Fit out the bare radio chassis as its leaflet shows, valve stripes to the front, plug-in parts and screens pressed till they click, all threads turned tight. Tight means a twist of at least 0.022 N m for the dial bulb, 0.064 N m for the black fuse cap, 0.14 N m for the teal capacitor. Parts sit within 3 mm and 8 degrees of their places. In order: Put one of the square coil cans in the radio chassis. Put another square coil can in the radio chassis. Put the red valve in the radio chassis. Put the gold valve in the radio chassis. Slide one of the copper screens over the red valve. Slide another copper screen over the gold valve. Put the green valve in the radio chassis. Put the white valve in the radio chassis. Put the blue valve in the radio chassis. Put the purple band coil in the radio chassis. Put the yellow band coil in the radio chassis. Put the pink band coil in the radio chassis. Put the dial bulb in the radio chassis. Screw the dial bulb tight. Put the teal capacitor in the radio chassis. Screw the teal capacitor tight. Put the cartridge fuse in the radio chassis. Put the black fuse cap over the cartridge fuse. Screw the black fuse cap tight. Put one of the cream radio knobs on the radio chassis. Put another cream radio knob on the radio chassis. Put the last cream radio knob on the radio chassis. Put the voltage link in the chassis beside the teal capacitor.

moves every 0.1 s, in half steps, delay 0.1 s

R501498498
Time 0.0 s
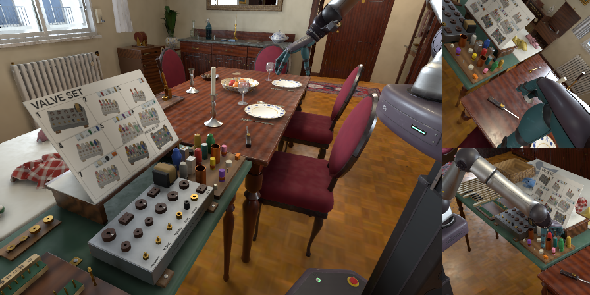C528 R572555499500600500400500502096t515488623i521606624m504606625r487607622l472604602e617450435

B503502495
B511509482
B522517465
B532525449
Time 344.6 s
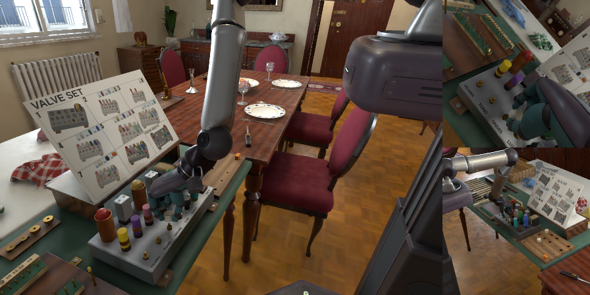C528 R471615359500600500400500504008t515530624i515562625m507544567r490542559l479540554e510488407

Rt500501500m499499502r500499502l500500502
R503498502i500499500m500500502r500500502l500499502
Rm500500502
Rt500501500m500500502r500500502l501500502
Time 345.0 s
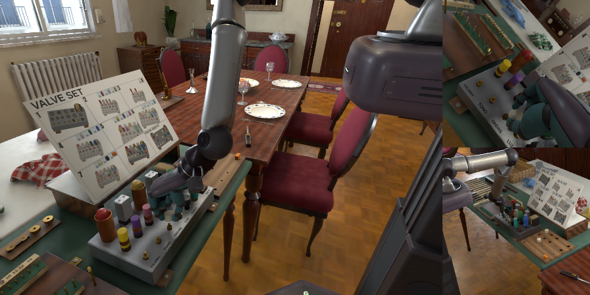C528 R471615360500600500400500504008t515530624i515562626m506543569r490541562l478540556e510488407

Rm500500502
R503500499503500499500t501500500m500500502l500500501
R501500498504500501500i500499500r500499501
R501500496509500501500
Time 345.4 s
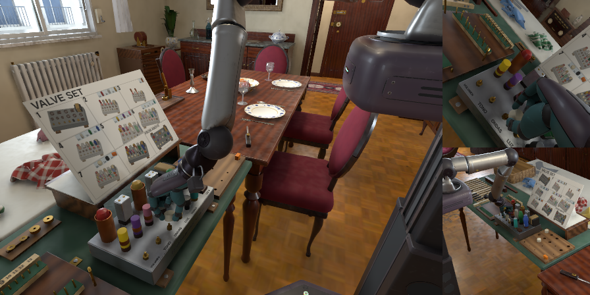C528 R471615360500600500400500504008t515530624i515562625m506543571r490541564l479540558e510488407

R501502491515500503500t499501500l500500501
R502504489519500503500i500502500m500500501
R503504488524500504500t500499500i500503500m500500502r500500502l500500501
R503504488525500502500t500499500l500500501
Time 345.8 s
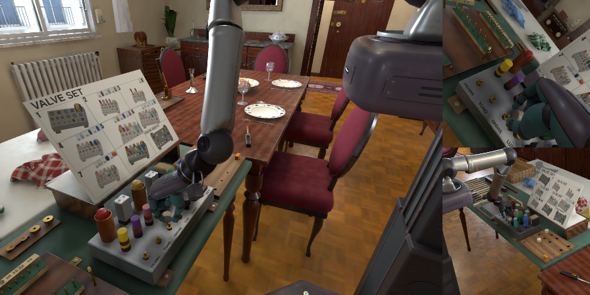C528 R471615359499600505400499504007t515530624i515562626m506543572r490540564l478539558e507488402

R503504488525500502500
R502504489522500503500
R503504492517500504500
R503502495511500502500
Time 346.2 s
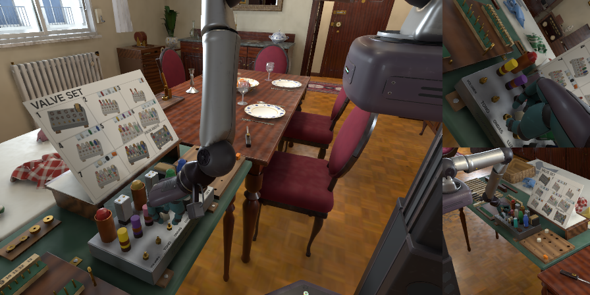C528 R471616358497598519400496504010t515529624i515564626m506543574r490540566l478539559e503489393

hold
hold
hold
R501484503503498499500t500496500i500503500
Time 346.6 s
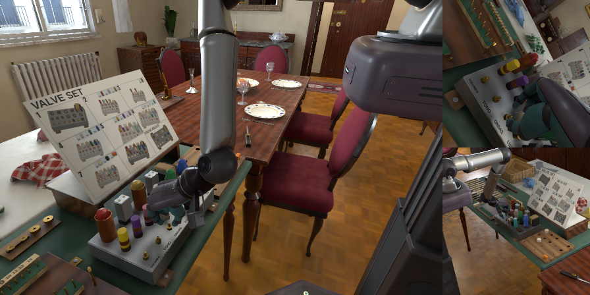C528 R471616357496597525400495504010t515529624i515564626m506543574r490540566l478540559e502490390

R499474504508494498500
R498470506519484493500
R500480507530476491500t500499500e485472458
R499488509538470490500
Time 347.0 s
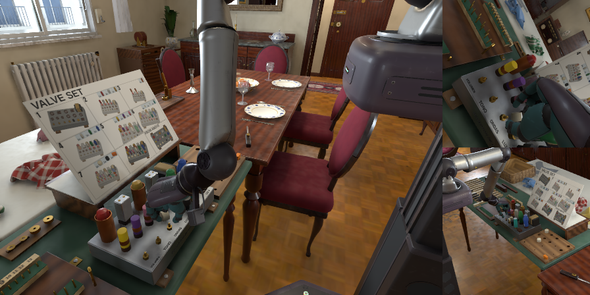C528 R471613358496596529400496500014t515526624i516567626m506543574r490540566l478540559e501487388

R498496511544468491500
R498498511546466493500
R499500512548464494500
R501500513548464496500
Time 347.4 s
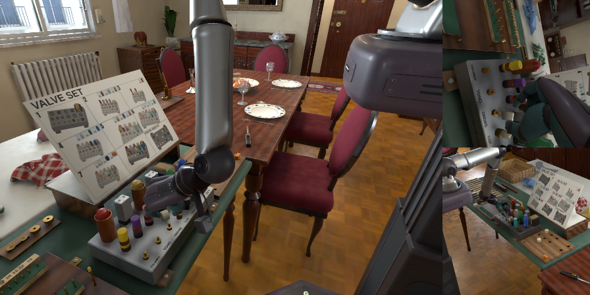C528 R470612360494587549402503482015t515525624i516567626m506543574r490540566l478540559e498484378

R501502513547464498500
R502506511546466500500
R502508511542470502500e497534440
R502512511534476504500
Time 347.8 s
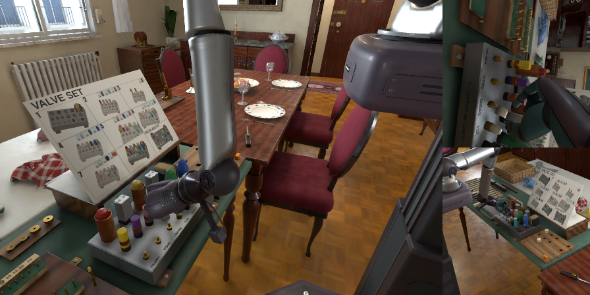C528 R469612363483571568407512465015t515525624i516567626m506543574r490540566l478540559e497486365

R502516511525482502500
R503512507
hold
R502502501502498501500
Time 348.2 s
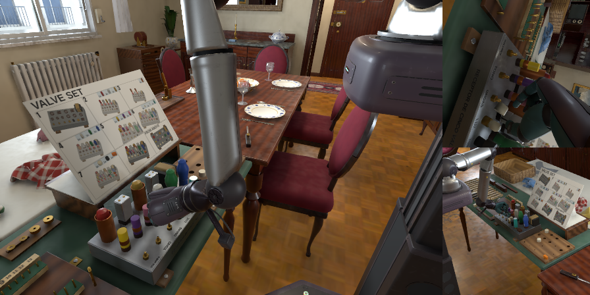C528 R469614365474559577412518456015t515525624i516567626m506543574r490540566l478540559e497491359

hold
hold
hold
R499498502500496490500t500504499i500496499
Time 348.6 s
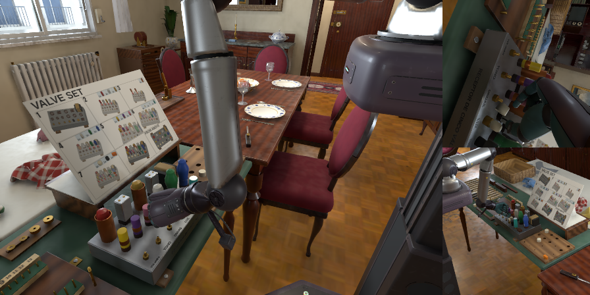C528 R469614365473558577412518456015t515525624i516567626m506543574r490540566l478540559e497491359

R495498504498494482500t501509498i501492498m500500498r500500498l501500499
R490500508498492477500t500504499i500497499m500501500r499500500l501500500
R490504508498492477500t500498501i499503501m500500501
R494508506r500500501
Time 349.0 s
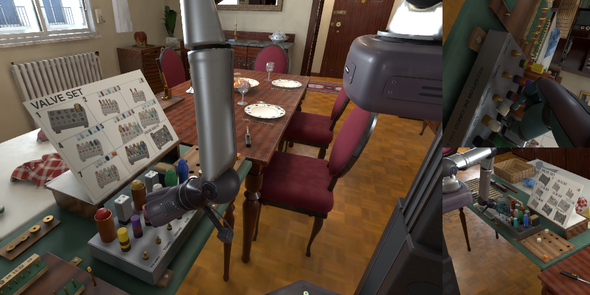C528 R468615365476561576416525453007t515531623i516562624m507544573r490540566l479540559e497488360

R498512503
R502516501
R503518502
R502518501
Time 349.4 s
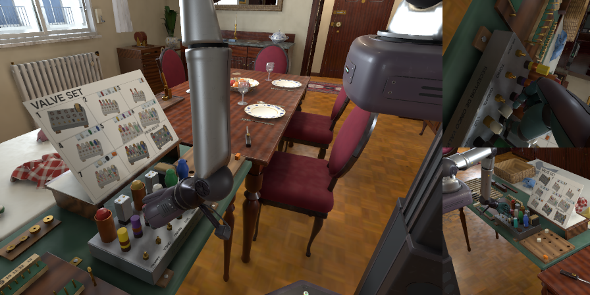C528 R467617365478562575418530451012t515528624i515566626m507543574r490540566l479539559e497488360

R502518501
R503518499
R503514499
R502508501
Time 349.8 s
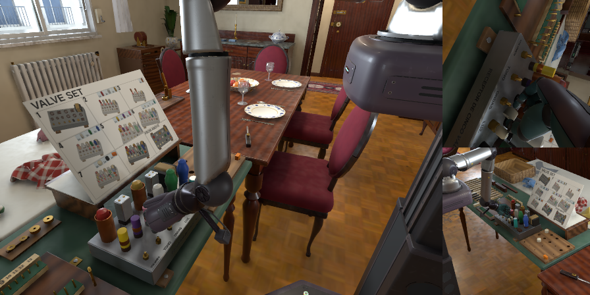C528 R467620365478562575418530451012t515527624i515566626m507543574r490540566l479539559e497491360

hold
hold
hold
Rt500506500i500495500
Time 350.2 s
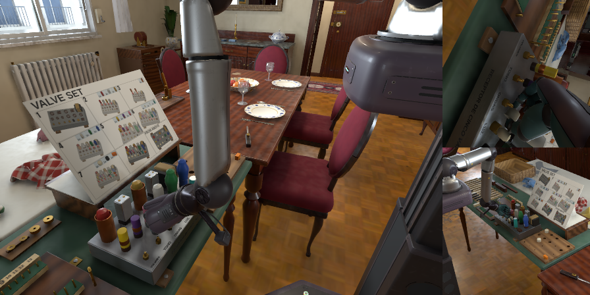C528 R467621366478562575418529451012t515527624i515566626m507543574r490540566l479539559e497492360

hold
Rt500502500i500498500
Rt501505498i501495498m500500499r500500499
Rt501509497i502490497m500500497r500500497l500500498
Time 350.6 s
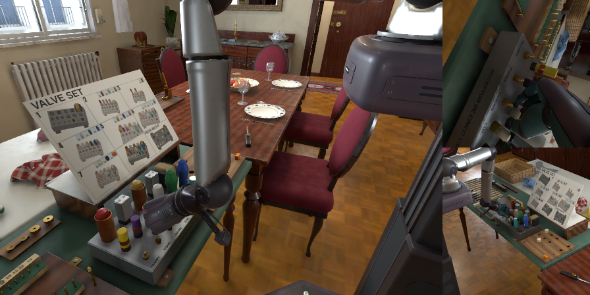C528 R467621365478562575418529451007t515531625i515563626m507543574r490540566l479539559e497492360

Rt501512497i502489497
Rm500500497r500500497l501500497
Rt501510497m500500497r500500497
Rm500500497r500500497l501500498
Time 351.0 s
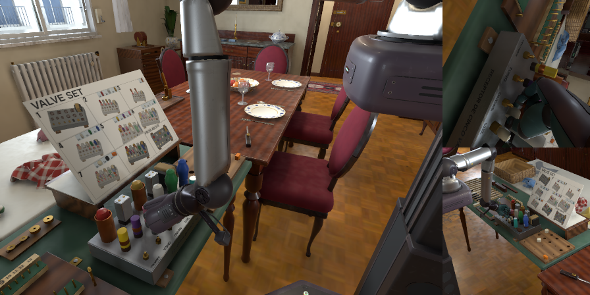C528 R467621365478562575418529451005t515533624i516562625m507543571r490540563l479540556e497492360

Rm500500497r500500497l500500498
hold
Ri501489496m500500497r500501497l500500498
hold
R502496501m500500497l500501498
